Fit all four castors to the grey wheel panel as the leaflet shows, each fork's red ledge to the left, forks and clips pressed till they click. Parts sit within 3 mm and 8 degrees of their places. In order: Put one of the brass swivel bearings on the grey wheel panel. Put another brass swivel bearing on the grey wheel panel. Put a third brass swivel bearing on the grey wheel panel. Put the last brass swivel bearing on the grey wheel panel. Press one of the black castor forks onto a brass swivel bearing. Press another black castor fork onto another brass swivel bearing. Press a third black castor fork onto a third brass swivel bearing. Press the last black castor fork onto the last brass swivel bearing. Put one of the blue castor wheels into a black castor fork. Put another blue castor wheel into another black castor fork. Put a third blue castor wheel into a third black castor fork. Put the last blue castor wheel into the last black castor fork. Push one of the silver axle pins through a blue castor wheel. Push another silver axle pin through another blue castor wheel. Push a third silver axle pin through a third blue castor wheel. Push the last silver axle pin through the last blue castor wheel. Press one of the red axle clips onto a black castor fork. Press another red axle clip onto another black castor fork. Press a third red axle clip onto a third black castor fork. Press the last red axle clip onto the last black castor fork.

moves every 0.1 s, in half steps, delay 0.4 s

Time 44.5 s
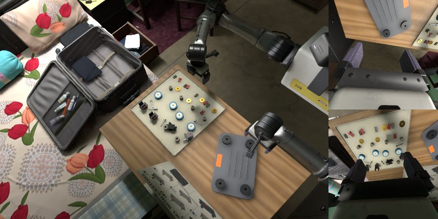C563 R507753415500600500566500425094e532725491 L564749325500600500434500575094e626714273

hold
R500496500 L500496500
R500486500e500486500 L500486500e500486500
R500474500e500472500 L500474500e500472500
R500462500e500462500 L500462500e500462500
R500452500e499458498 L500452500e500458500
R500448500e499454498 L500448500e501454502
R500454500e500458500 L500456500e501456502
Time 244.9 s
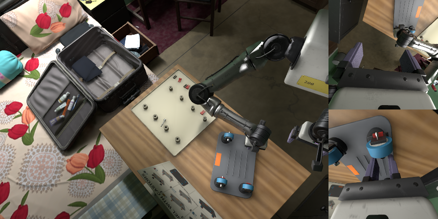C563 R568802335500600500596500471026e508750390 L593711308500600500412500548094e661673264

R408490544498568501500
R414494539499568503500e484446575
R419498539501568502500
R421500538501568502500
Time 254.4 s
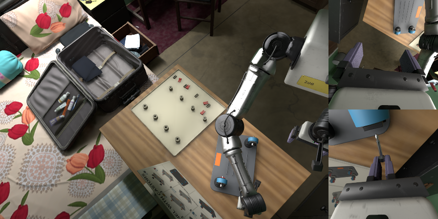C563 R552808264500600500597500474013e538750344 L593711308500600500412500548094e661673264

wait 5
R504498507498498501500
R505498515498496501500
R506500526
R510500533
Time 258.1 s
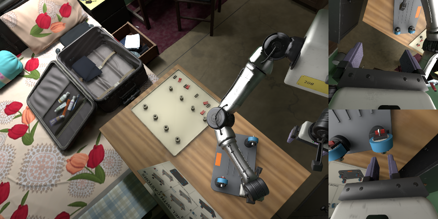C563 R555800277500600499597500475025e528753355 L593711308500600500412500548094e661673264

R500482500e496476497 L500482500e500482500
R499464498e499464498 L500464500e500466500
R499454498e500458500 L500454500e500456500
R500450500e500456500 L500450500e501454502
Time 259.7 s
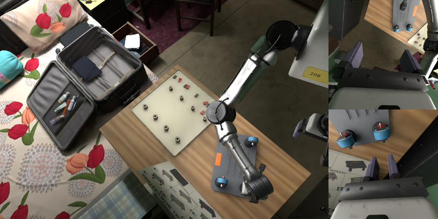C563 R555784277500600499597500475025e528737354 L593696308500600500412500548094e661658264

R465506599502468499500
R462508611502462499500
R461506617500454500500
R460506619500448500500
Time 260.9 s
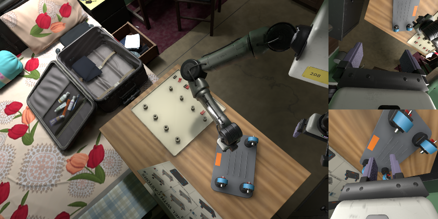C563 R535788335500600499583501555034e502728405 L593696308500600500412500548094e661658264

R461506617500440500500
R459510617500442500500
R459514617500444500500
R460520615501446502500
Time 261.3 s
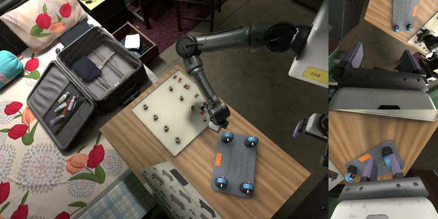C563 R525789364500600499544500590034e498708433 L593696309500600500412500548094e661658264

R462532611501452502500
R466546605502458499500
R473558583502464499500
R481564555500472500500
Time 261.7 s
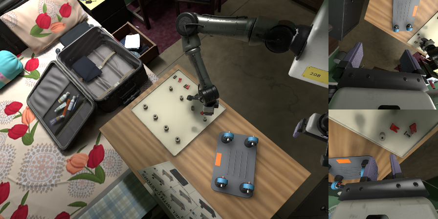C563 R516792389500600499503501600034e501691448 L593696309500600500412500548094e661658264

R489554528500482500500
R497536513500492500500
R499516503
R500506500
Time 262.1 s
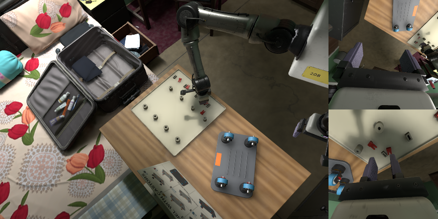C563 R510804407501600500476500597034e502689450 L593696309500600500412500548094e661658264

hold
hold
hold
R500504500
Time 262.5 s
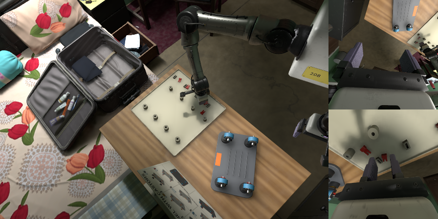C563 R509809409501600500472500596034e502692449 L593696308500600500412500548094e661658264

R500510500
R502518499
R502526499501502502500
R503536501501504502500
R503542501
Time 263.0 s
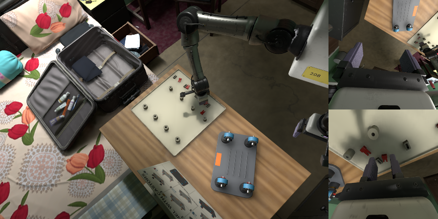C563 R509810409501600500472500596034e502693449 L593696308500600500412500548094e661658264

R500538500500502500500
R498530501
R500522500
R500514500
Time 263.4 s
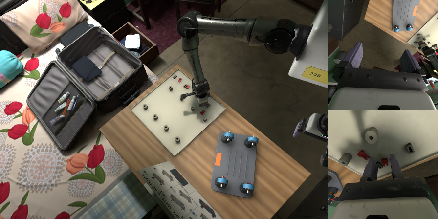C563 R510817409500600500474500597034e502697447 L593696308500600500412500548094e661658264

R500506500
hold
R500500500500500500466
R500500500
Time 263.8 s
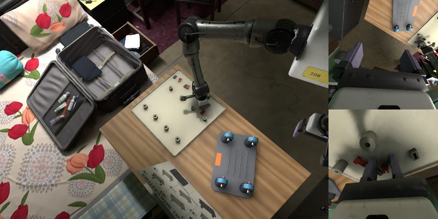C563 R510823409500600500475500597034e502704445 L593696308500600500412500548094e661658264

hold
hold
hold
hold
hold
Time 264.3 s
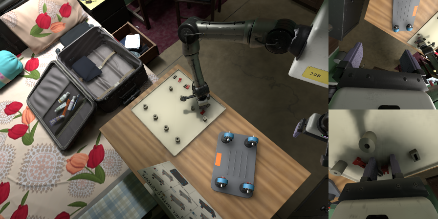C563 R510823409500600500475500597024e502704445 L593696308500600500412500548094e661658264

hold
R500488500
R499474498
R493454490500494500500
R482442478500488500500
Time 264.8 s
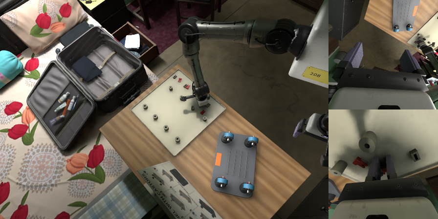C563 R509823409500600500475500597017e502704445 L593696308500600500412500548094e661658264

R461448450500478500500
R443462423500470500500
R435482407500464500500
R433500408500462500500e487538457
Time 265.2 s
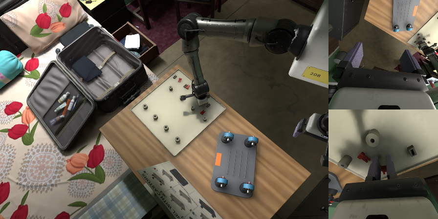C563 R508814406500600500471500596017e502697447 L593696309500600500412500548094e661658264

R436520414500466500500
R442536422501470502500
R464550451501478502500
R482554478498488501500
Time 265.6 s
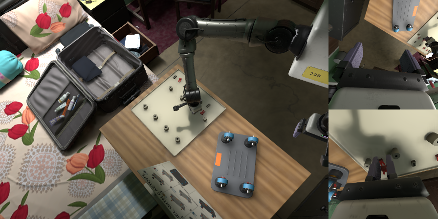C563 R495810388500600500448500585017e500701441 L593696308500600500412500548094e661658264

R494544496
R499530503501498502500
R501514502
hold
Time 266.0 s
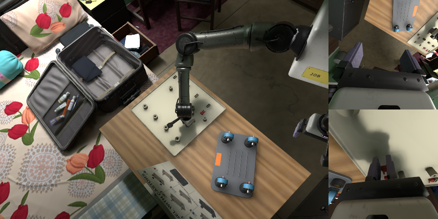C563 R486818377500600501435500576017e499710432 L593696308500600500412500548094e661658264

hold
hold
R500500500500500500512
hold
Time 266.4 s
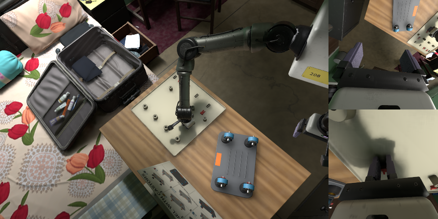C563 R486823377499600500434499575017e499715429 L593696308500600500412500548094e661658264

hold
hold
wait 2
R500496500
R500486500
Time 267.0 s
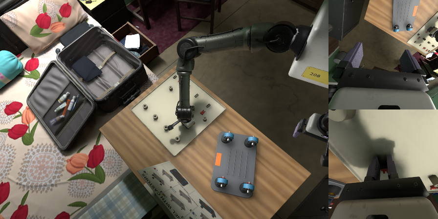C563 R486823377499600501434499575025e499715429 L593696308500600500412500548094e661658264

R499470503503500496505
R499454507508500489500
R493446526515500481500
R482452554523500475500
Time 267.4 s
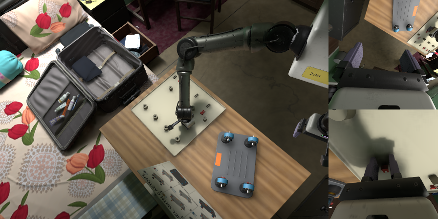C563 R486822377499600501434499575029e499715429 L593696308500600500412500548094e661658264

R477466570524500472500
R479488569521500476500
R484502553514502484500
R491510531509502491500
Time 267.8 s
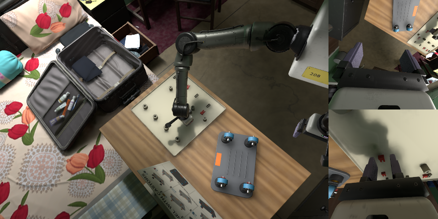C563 R485812381509599509434499575034e498710432 L593696308500600500412500548094e661658264

R495508516504500495500
R498504505
hold
hold
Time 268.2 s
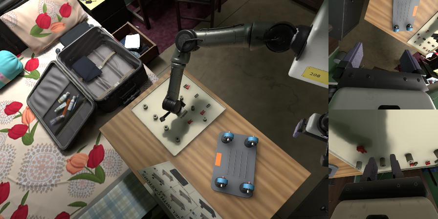C563 R481810394524594522434499575034e498708433 L593696309500600500412500548094e661658264

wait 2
R503490496
R509478491500498500500
R524474472498496501500
R543482451498496501500
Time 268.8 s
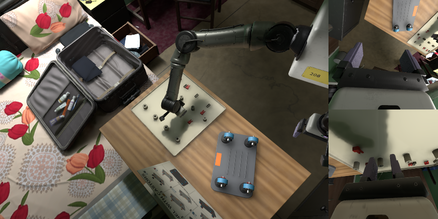C563 R480811395525594523434499575034e498709433 L593696308500600500412500548094e661658264

R551508445498494501500
R544532450498494501500
R528536470498496501500
R511530490
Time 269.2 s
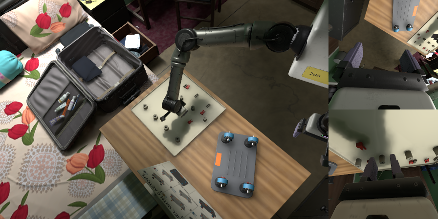C563 R484807391524594523433500574034e498707433 L593696309500600500412500548094e661658264

R502516499
R500506500
hold
hold
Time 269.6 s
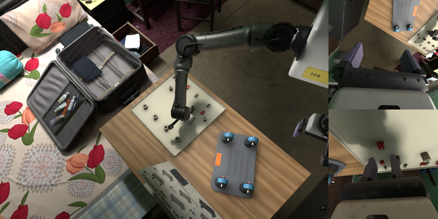C563 R492812382523595522430500571034e498712429 L593696308500600500412500548094e661658264

hold
R500504500
R500508500
R502516499500504500500
R502524499500506500500
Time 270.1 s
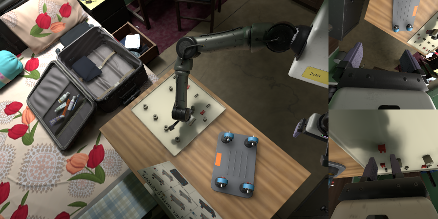C563 R492814382523595522430500571034e499713428 L593696308500600500412500548094e661658264

R500528500500506500500
R500526500
R500520500e500508487
R498512501
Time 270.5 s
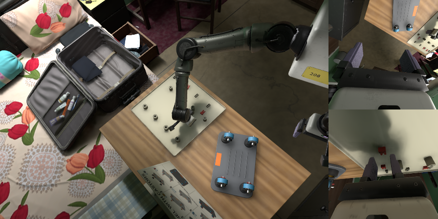C563 R492816382523595522431500573034e499714428 L593696308500600500412500548094e661658264

hold
R500502500
R502502499500500500466
hold
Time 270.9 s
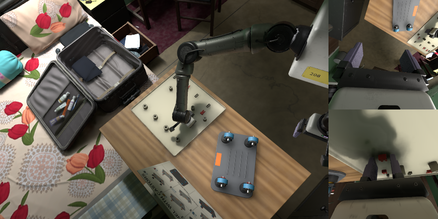C563 R492821382524595522433500574034e499718425 L593696308500600500412500548094e661658264

hold
hold
hold
hold
